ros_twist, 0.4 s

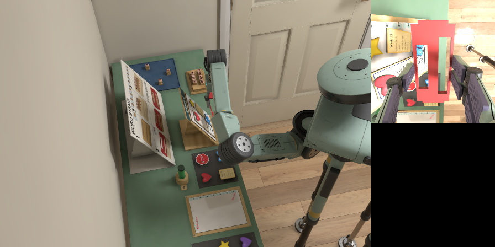R 614 -36 987, -1 0 -100, -82 -57 1, 58. Base. Camera 172 1032 2316, 30 -54 -79, -90 -43 -5

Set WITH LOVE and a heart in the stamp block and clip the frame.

twist: {linear: {x: 0.180, y: -0.221, z: -0.001}, angular: {x: 0.01, y: 0.00, z: 0.02}}
gripper: {position: 0.049}
cmd_vel: {linear: {x: 0.000, y: 0.000}, angular: {z: 0.000}}
